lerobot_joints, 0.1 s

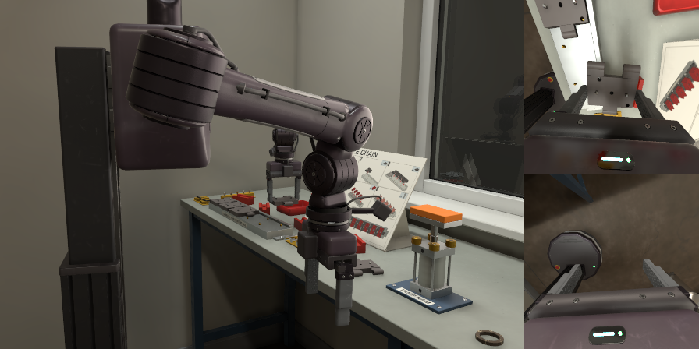R joints 102 98 -118 131 -79 -12 -61, 283 -369 138, -1 0 -100, 7 -100 0, 110. L joints 85 75 -103 82 -72 1 13, 438 500 109, 0 0 -100, 100 10 0, 84. Torso joints 794. Base. Camera 32 -1068 471, 20 96 -17, 98 -21 0
{"right_j1.pos": 101.8, "right_j2.pos": 97.6, "right_j3.pos": -117.9, "right_j4.pos": 130.9, "right_j5.pos": -78.8, "right_j6.pos": -11.6, "right_j7.pos": -61.5, "right_grip.pos": 100, "left_j1.pos": 84.6, "left_j2.pos": 75.4, "left_j3.pos": -102.7, "left_j4.pos": 82.1, "left_j5.pos": -72.0, "left_j6.pos": 1.3, "left_j7.pos": 12.5, "left_grip.pos": 76, "t1.pos": 793.7, "forward.pos": 0.0, "left.pos": 0.0, "turn_left.pos": 0.0}

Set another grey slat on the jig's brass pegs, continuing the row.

{"right_j1.pos": 101.8, "right_j2.pos": 97.7, "right_j3.pos": -117.9, "right_j4.pos": 130.9, "right_j5.pos": -78.8, "right_j6.pos": -11.7, "right_j7.pos": -61.5, "right_grip.pos": 100, "left_j1.pos": 84.5, "left_j2.pos": 76.0, "left_j3.pos": -102.7, "left_j4.pos": 82.6, "left_j5.pos": -71.9, "left_j6.pos": 1.1, "left_j7.pos": 12.9, "left_grip.pos": 67, "t1.pos": 793.7, "forward.pos": -0.1, "left.pos": 0.1, "turn_left.pos": 0.0}
